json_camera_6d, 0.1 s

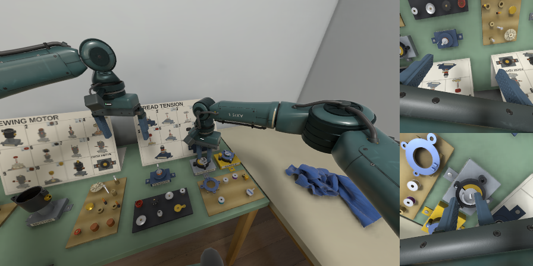R 18 97 538, 1 84 54, -92 -21 34, 29. L -223 5 406, 0 84 55, -100 -4 6, 110. Base. Camera 438, 0 -84 -55
{"right": {"position": [0.018, 0.097, 0.538], "rotation": [-0.396, 0.504, -0.768, -0.918, -0.207, 0.338], "gripper": 0.029}, "left": {"position": [-0.223, 0.005, 0.406], "rotation": [-0.068, 0.545, -0.836, -0.998, -0.037, 0.057], "gripper": 0.110}, "base": [0.000, 0.000, 0.000]}

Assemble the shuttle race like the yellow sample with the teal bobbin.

{"right": {"position": [0.028, 0.106, 0.505], "rotation": [-0.528, 0.466, -0.710, -0.849, -0.279, 0.448], "gripper": 0.033}, "left": {"position": [-0.223, 0.005, 0.406], "rotation": [-0.068, 0.545, -0.836, -0.998, -0.037, 0.057], "gripper": 0.110}, "base": [0.000, 0.000, 0.000]}
